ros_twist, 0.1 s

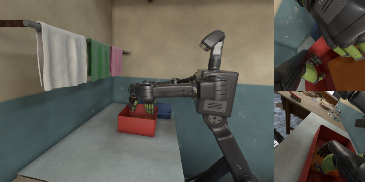R 391 -103 100, -14 2 -99, 4 100 1, 29, tips 15 25 124, 21 69 125, 4 69 125, -12 69 121, -27 71 110. L 550 -81 100, 15 11 -98, -19 98 8, 29, tips 15 -25 124, 21 -69 126, 4 -69 126, -13 -70 122, -28 -71 109. Base. Camera 198 921 487, 30 -93 -21, -95 -32 4

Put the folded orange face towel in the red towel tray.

right_twist: {linear: {x: -0.003, y: 0.015, z: 0.078}, angular: {x: 0.00, y: 0.00, z: 0.00}}
right_gripper: {position: 0.040}
right_thumb: {thumb_x: 0.000, thumb_y: 0.000, thumb_z: 0.000}
right_index: {index_x: 0.000, index_y: 0.000, index_z: 0.000}
right_middle: {middle_x: 0.000, middle_y: 0.000, middle_z: 0.000}
right_ring: {ring_x: 0.000, ring_y: 0.000, ring_z: 0.000}
right_little: {little_x: 0.000, little_y: 0.000, little_z: 0.000}
left_twist: {linear: {x: -0.002, y: 0.012, z: 0.088}, angular: {x: -0.13, y: -0.09, z: 0.00}}
left_gripper: {position: 0.040}
left_thumb: {thumb_x: 0.000, thumb_y: 0.000, thumb_z: 0.000}
left_index: {index_x: 0.000, index_y: 0.000, index_z: 0.000}
left_middle: {middle_x: 0.000, middle_y: 0.000, middle_z: 0.000}
left_ring: {ring_x: 0.000, ring_y: 0.000, ring_z: 0.000}
left_little: {little_x: 0.000, little_y: 0.000, little_z: 0.000}
cmd_vel: {linear: {x: 0.000, y: 0.000}, angular: {z: 0.00}}
